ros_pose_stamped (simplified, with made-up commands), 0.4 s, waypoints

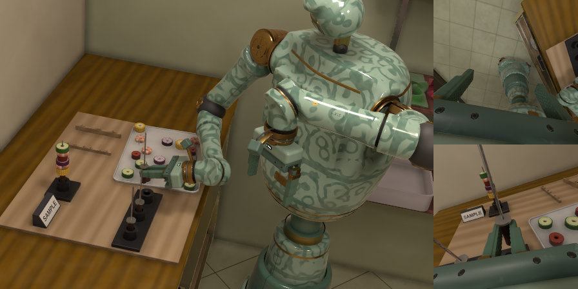R 398 -300 116, 66 -71 -25, -75 -66 -6, 15. L 409 211 414, 0 0 -100, 0 -100 0, 110. Base. Camera 1271 1033 1254, -54 -64 -54, -80 58 12
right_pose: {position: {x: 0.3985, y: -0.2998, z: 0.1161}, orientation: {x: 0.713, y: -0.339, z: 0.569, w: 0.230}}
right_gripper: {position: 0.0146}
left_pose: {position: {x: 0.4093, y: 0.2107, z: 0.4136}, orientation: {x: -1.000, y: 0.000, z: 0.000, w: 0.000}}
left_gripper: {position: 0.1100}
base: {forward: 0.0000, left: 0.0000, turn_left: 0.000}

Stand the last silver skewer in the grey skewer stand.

right_pose: {position: {x: 0.3954, y: -0.2772, z: 0.1033}, orientation: {x: 0.717, y: -0.304, z: 0.577, w: 0.246}}
right_gripper: {position: 0.0000}
left_pose: {position: {x: 0.4095, y: 0.2106, z: 0.4137}, orientation: {x: -1.000, y: 0.000, z: 0.000, w: 0.000}}
base: {forward: -0.0001, left: 0.0002, turn_left: 0.000}
